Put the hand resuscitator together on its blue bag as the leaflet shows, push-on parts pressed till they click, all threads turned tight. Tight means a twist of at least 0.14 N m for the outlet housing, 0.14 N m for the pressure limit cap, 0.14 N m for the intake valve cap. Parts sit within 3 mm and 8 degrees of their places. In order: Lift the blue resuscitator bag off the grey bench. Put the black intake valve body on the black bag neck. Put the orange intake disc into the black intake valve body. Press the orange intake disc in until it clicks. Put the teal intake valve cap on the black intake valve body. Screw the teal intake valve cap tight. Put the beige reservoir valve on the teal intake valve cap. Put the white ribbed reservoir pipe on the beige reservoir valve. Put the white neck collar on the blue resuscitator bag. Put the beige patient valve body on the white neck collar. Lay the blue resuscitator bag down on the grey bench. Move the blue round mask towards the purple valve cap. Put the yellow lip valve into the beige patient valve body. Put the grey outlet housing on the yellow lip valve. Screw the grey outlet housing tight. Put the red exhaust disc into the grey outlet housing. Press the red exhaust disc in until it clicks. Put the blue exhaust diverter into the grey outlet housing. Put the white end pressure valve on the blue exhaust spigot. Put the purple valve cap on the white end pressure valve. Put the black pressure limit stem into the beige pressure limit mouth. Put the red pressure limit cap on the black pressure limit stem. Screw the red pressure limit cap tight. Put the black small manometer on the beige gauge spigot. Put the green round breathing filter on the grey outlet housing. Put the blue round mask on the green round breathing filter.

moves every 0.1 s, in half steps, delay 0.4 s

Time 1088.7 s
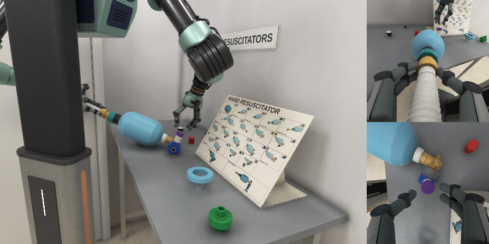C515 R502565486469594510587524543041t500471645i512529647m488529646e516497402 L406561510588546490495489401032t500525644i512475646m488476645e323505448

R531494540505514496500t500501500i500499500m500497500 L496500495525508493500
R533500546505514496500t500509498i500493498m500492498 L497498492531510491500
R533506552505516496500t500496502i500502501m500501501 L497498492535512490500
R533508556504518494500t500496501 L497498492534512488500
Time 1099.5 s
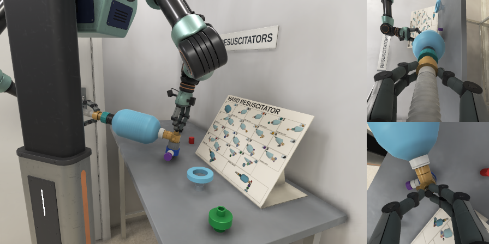C515 R496563475481598505548505588006t500487645i512510647m488510647e510495393 L403561496598515492484598491032t500525644i512476646m488476645e325503443

R500498500
hold
hold
hold
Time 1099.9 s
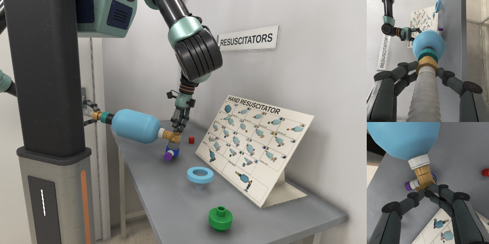C515 R496565475481598505548505588006t500487645i512509646m488510646e507496393 L403561496598515492484598491032t500525644i512476646m488476645e325502443

hold
hold
Rt500505498i500496499m500497499
Rt500502500i500499500m500499500
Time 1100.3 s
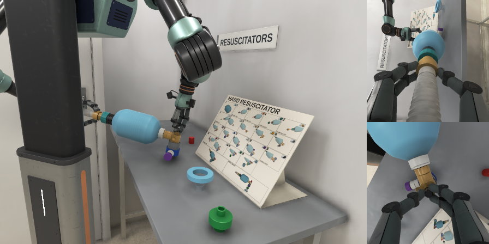C515 R496565475481598505548505588006t500487645i512509647m488510646e507496393 L404561496598515492484598491032t500524644i512475646m488476645e325503443

Rt500499500i500501500m500501500
Rt500498500i500502500m500502500
Rt500497500i500503500m500503500
R502496499t500496500i500504500m500504500
R502492499t500493500i500509500m500508500
R502484499t500496500
R504470499
R506460498t500499500
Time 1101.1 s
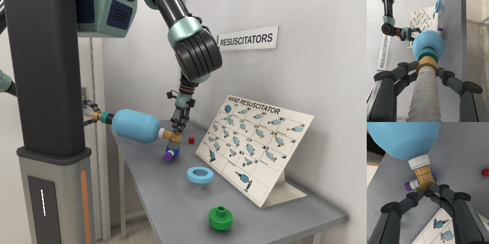C515 R496565475481598505548505588011t500484646i512512647m488512647e507496393 L404561496598515492484598491032t500525644i512476646m488476645e325503443

R504470499
hold
hold
hold
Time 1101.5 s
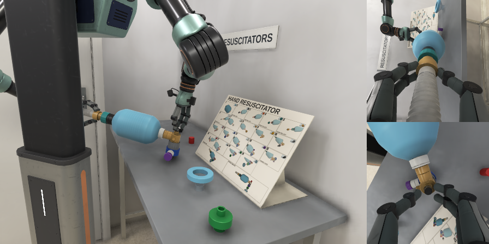C515 R496562475481598505548505588024t500479646i512520647m488519647e512493393 L403561496598515492484598491032t500525644i512476646m488476645e325503443

R521492522504492488500t500492500i500508500m500508500
R544484546508484474500t500490500i500510500m500511500
R564478568510484463500
R578482583509486461500
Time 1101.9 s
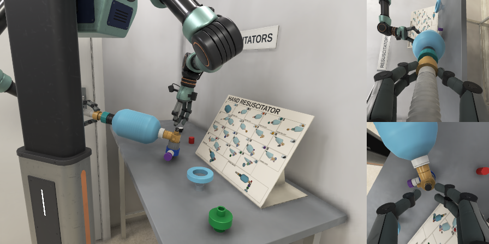C515 R497558475481598505548505588025t500478646i512521647m488520647e518489394 L403561496598515492484598491032t500525644i512476646m488476645e325503443

R581508586504498469500
R574540584498510482500
R553568585494516494500
R531584589492516503500
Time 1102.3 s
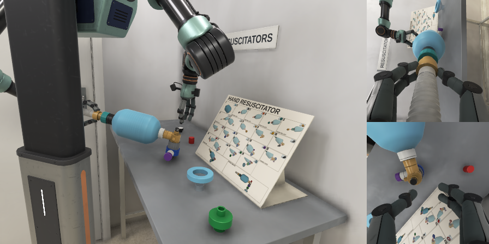C515 R505556483495599509540494591042t500470646i512529647m488529647e514496399 L403561496598515492484598491032t500524644i512475646m488476645e325502443

R500590596491512510500
R477582597489506512500
R463560583491500512500
R463536558494498508500
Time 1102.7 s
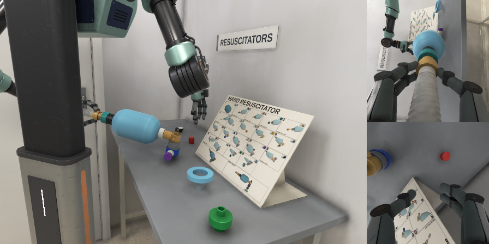C515 R520562500510599508542488590045t500468646i512530647m488531647e502512417 L403561496598515492484598491032t500524644i512475646m488476645e325502443

R478516527498498505500
hold
hold
hold
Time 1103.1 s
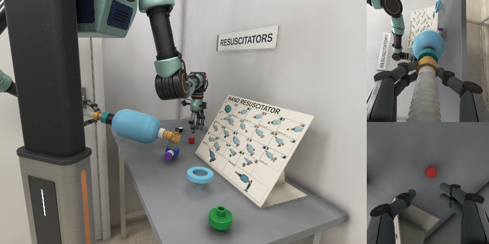C515 R517578519502600501547499588045t500468646i512530647m488531647e490519443 L403561497598515492484598491032t500525644i512476646m488476645e325502443

hold
hold
hold
R501500497
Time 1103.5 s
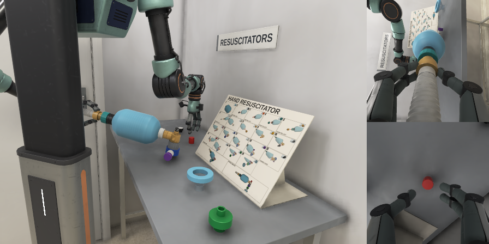C515 R514580523500600499546501589045t500468646i512530647m488531647e488519448 L403561496598515492484598491032t500524644i512476646m488476645e325503443

hold
hold
hold
R495510498
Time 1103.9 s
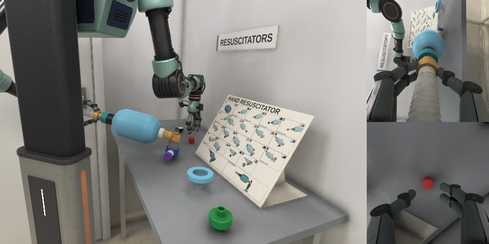C515 R514581523500600499546501589045t500468646i512530647m488531647e488519448 L403561496598515492484598491032t500525644i512476646m488476645e325503443

R491524499502500499500
R491540499
R496546499
R500540500
R500526500
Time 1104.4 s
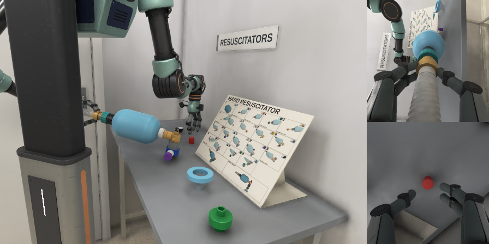C515 R514581523500600499546501589045t500468646i512530647m488531647e488519448 L403561496598515492484598491032t500524644i512476646m488476645e325503443

hold
R499502498
hold
hold
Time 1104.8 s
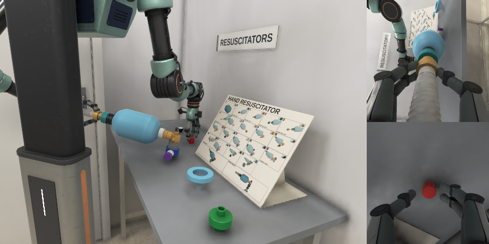C515 R513590523500600500546500589045t500468646i512530647m488531647e486519449 L403561496598515492484598491032t500525644i512476646m488476645e325503443

Rt500509500i500491500m500491500
Rt500512500i500487500m500488500
Rt500512500i500488500m500487500
Rt500511496i500491497m500491497
Rt500503500i500497500m500497500
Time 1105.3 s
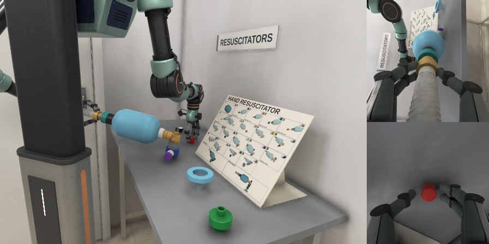C515 R513592523500600500546500589045t500469646i512530647m488531647e486519449 L403561496598515492484598491032t500525644i512476646m488476645e325503443

Rt500511496i500491497m500492497
Rt500522491i500482494m500483494
Rt500532482i500473487m500473488
Rt500529484i500475489m500476490
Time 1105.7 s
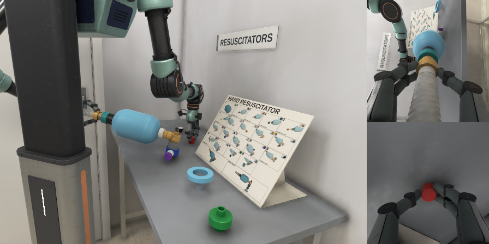C515 R513592523500600500546500589021t500481645i512518646m488519646e486519449 L403561496598515492484598491032t500525644i512476646m488476645e325503443

Rt500525487i500478490m500479491
Rt500522490i500480492m500482493
Rt500521490i500481492m500483493
Rt500520491i500482493
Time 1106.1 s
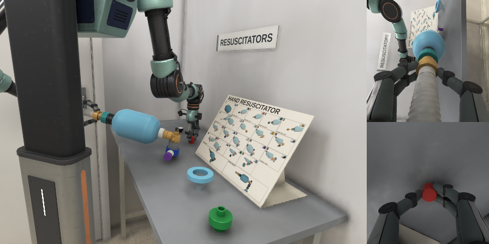C515 R513592523500600500546500589017t500483644i512517646m488517646e486519449 L403561496598515492484598491032t500525644i512476646m488476645e325503443

R499486498t500519491i500483493m500484494
R499464498500498500500t500519492
R501442497502492499500m500485494
R504426492504480499500
R504432486506464498500
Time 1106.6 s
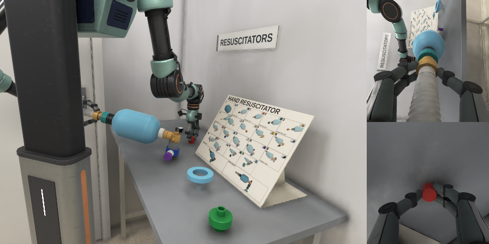C515 R513591523500600500546500589018t500483645i512517647m488517646e486519449 L403561496598515492484598491032t500525644i512476646m488476645e325503443

R506452481508444497500
R505470477511430496500
R502478476513424495500t500518492i500484494m500486495
R500480475513420493500
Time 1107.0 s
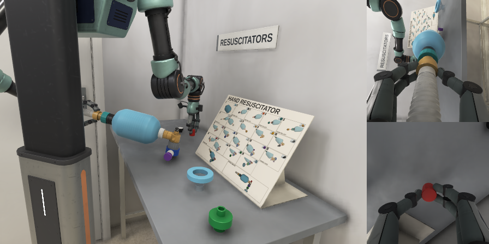C515 R514579522501600502538498593018t500482645i512517646m488517646e487519446 L403561496598515492484598491032t500525644i512476646m488476645e325503443

R496480478512420492500
R493478479513418489500
R491476480513420489500
R486476479512418487500
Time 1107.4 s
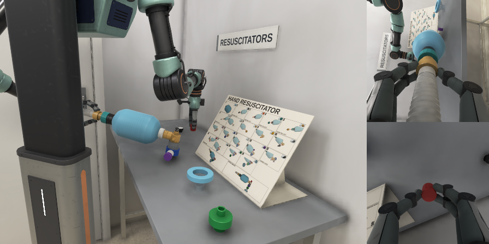C515 R514573518501599510489490599018t500482645i512517646m488517646e490519437 L403561496598515492484598491032t500524644i512475646m488476645e325503443

R483474481512420487500
R479472478512420487500
R476470479512420485500
R473472478512422485500
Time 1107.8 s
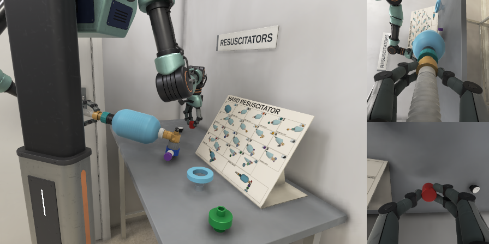C515 R513569514499598520437485576018t500482645i512517646m488517646e493517427 L403561496598515492484598491032t500525644i512476646m488476645e325503443

R471472476512420485500
R470474468510420486500
R470478457504420486500
R473484446497422486500
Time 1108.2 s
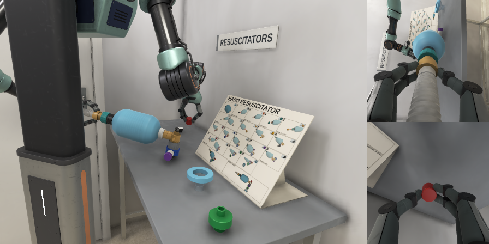C515 R509563510496596527405488529018t500482645i512517646m488517646e496514418 L403561496598515492484598491032t500524644i512475646m488476645e325503443

R472486438493420486500
R472488432492418488500
R472486432490420491500
R474486431491420493500 Lt500461479i500533485
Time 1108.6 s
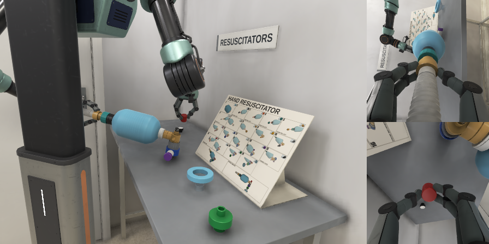C515 R502558503490596528404498473018t500482645i512517646m488517646e500509409 L403561496598515492484598491032t500524644i512475646m488476645e325503443

R474484431492420494500
R476484438493426498500
R482486454494444500500
R488490472496466501500
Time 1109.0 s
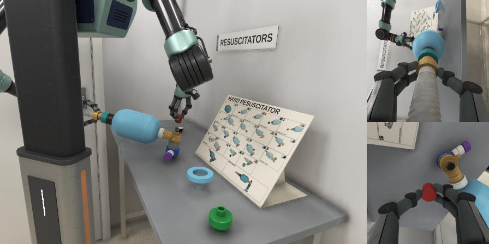C515 R497556489486598515433502425018t500482645i512517646m488517646e504504402 L403561496598515492484598491032t500524644i512475646m488476645e325503443

R493494487498484501500
hold
R500500500
hold
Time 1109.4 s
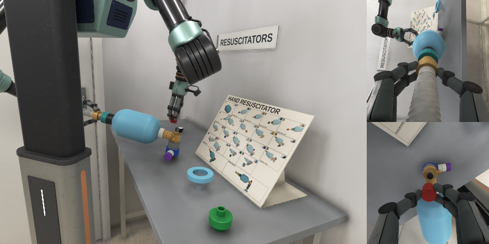C515 R492553477483599503474499403018t500482645i512517646m488517646e508498396 L403561496598515492484598491032t500524644i512475646m488476645e325503443

hold
R515516499497500503500
R529532498493498505500
R531536498493498505500
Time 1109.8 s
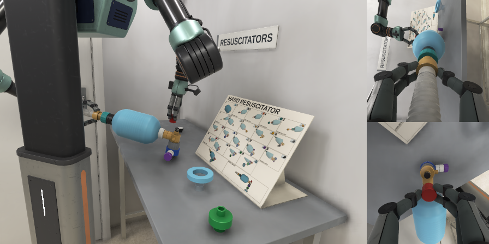C515 R492553476483598502478498402018t500482645i512517646m488517646e508498396 L403561496598515492484598491032t500524644i512475646m488476645e325503443

R521528499495500504500
R510516499
hold
hold
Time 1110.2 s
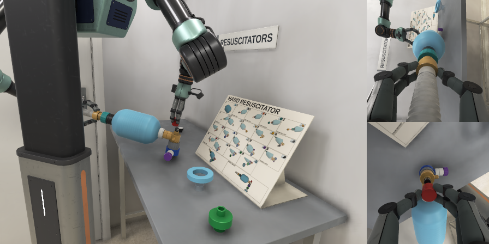C515 R495557476481598499479495402018t500482645i512517646m488517646e511497397 L403561496598515492484598491032t500524644i512475646m488476645e325503443

hold
hold
hold
hold
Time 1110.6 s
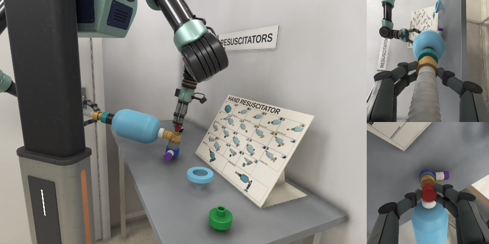C515 R498560476479598498478493403018t500482645i512517646m488517646e512497398 L403561496598515492484598491032t500524644i512475646m488476645e325502443

hold
R498500501
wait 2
R500498500
hold
R500500500
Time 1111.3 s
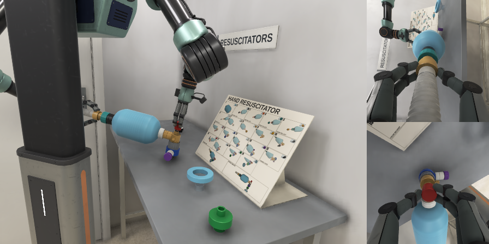C515 R497560476479598498478493403018t500482645i512517646m488517646e511497398 L403561496598515492484598491032t500524644i512475646m488476645e325503443

R498504501501498502500
R497506499
R497508499
R497510499
R498510501
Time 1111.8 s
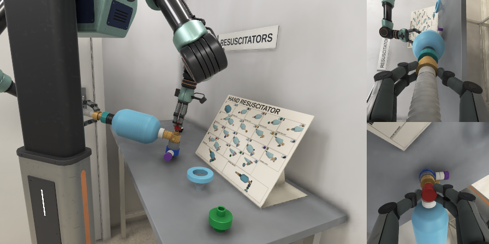C515 R497560476479598498478493403018t500482645i512517646m488517646e511497398 L403561496598515492484598491032t500524644i512475646m488476645e325503443

R498508501
R498508501
R498508501
R500506500
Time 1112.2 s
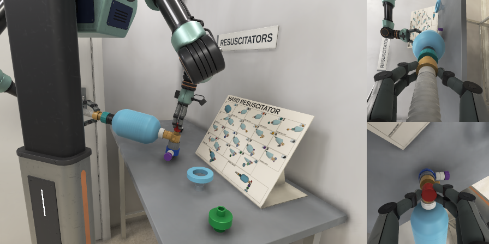C515 R497562476479598498479493402018t500482645i512517646m488517646e509498398 L403561496598515492484598491032t500524644i512475646m488476645e325503443

R500498500t500517493
R501498497
L500498500
hold
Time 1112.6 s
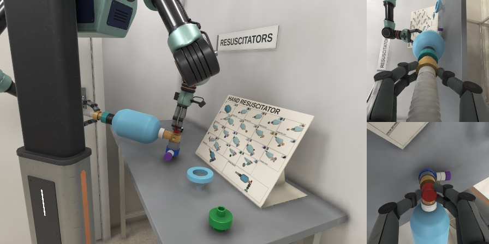C515 R496564476479598498479493402018t500482645i512517646m488518646e507500398 L404561496598515492484598491032t500524644i512475646m488476645e325503443

R500500500
hold
R502500499498508501500
R503502497492546501500
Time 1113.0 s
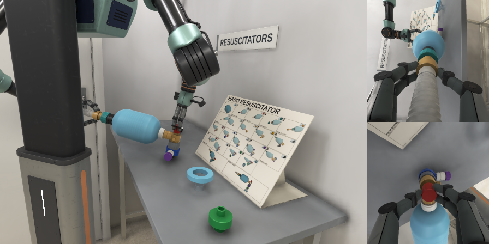C515 R497564476479598498479493402018t500482645i512517646m488518646e507500398 L404561496598515492484598491032t500524644i512475646m488476645e325503443

R503506497485588501500
R502506495481610500500
R502504495481614500500
R502504495481616500500
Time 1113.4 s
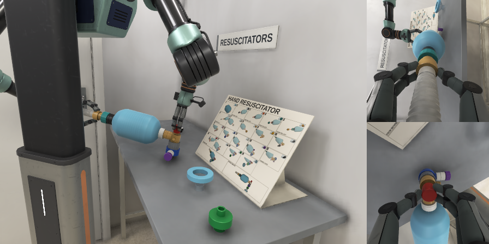C515 R497564476479598498477493403018t500482645i512517646m488518646e507500398 L404561496598515492484598491032t500524644i512475646m488476645e325503443

R501504496482616502500
R499504496482614502500
R499504496482616502500
R499504496482620502500
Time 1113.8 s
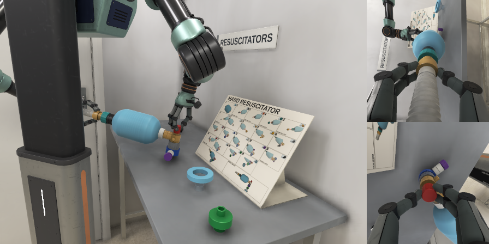C515 R497564475478598502422484440018t500483645i512517646m488518646e510496396 L404561496598515492484598491032t500524644i512475646m488476645e325503443

R497504497480620503500
R497502497480622503500
R496502499479622501500
R496504499479622501500
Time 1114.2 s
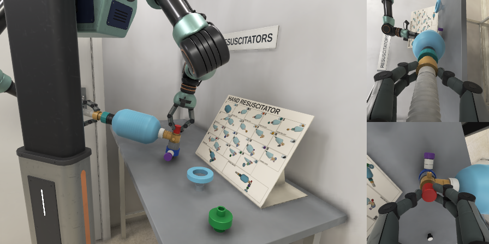C515 R497564475480598506404480518018t500482645i512517646m488518646e511493393 L404561496598515492484598491032t500524644i512475646m488476645e325503443

R496502501479624501500
R497502503482624502500
R497504503482622502500
R497504503480624503500
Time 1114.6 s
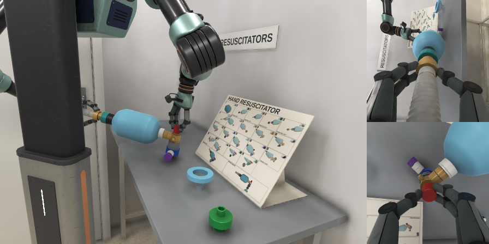C515 R496564474485599507449486585018t500482645i512517646m488518646e507495392 L404561496598515492484598491032t500524644i512475646m488476645e325503443

R497504503479622501500
R499504504479622501500
R499504504479622501500
R501504504482620502500
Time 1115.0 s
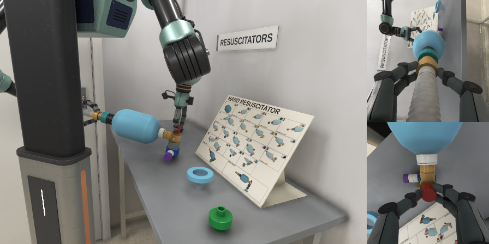C515 R496564474489599505532499595018t500482645i512517646m488518646e500500393 L403561496598515492484598491032t500524644i512475646m488476645e325503443

R503504503482624502500
R503504503480622503500
R505504502479620501500
R504504501479618501500
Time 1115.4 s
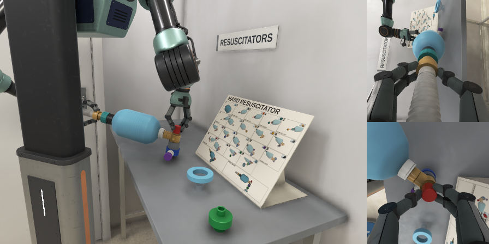C515 R495564475490599499592510539018t500482645i512517646m488518646e495504397 L403561496598515492484598491032t500524644i512475646m488476645e325503443

R504504501481616500500
R504504501484608502500i500485494m500485494
R504504499485590501500
R504504499490564501500
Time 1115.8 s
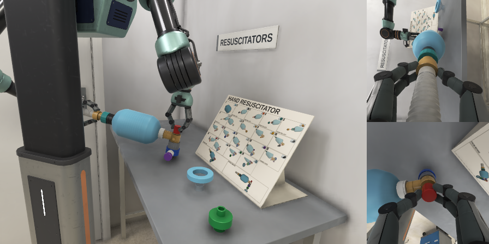C515 R496564476486599496589511456018t500482645i512517646m488518646e497505399 L403561496598515492484598491032t500524644i512475646m488476645e325503443

R502504499494530500500
Rt500518492m500484493
hold
hold
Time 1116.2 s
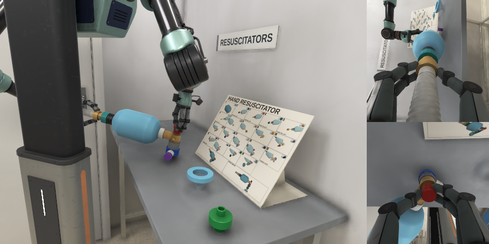C515 R496564476482598496536503407018t500482645i512517646m488518646e502504399 L404561496598515492484598491032t500524644i512475646m488476645e325503443

R503500497t500511496i500491497m500491497
R503498497t500501500i500499500m500499500
R502498499t500499500i500501500m500501500
Rt500498500i500503500m500503500
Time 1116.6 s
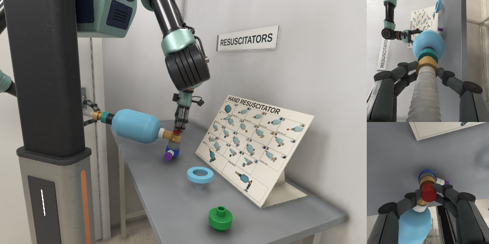C515 R496565476482598496524500403018t500482645i512516646m488518646e502503399 L403561496598515492484598491032t500524644i512475646m488476645e325503443

R500500500502500499500t500497500i500504500m500503500
R499500498506494498500t500494500i500508500m500507500
R497500499512456498500t500494500
R496498499518414498500i500505500
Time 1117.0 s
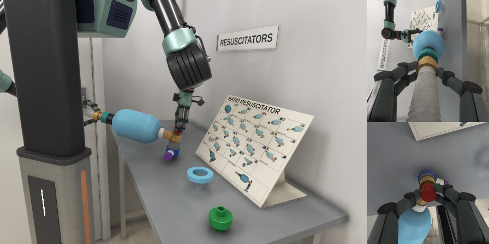C515 R496564476482598496524500403021t500480645i512517646m488519646e503503399 L404561496598515492484598491032t500524644i512475646m488476645e325503443

R495498498523388498500i500503500
R497500497523386498500t500499500
R499500496523384500500
R499500498522382501500
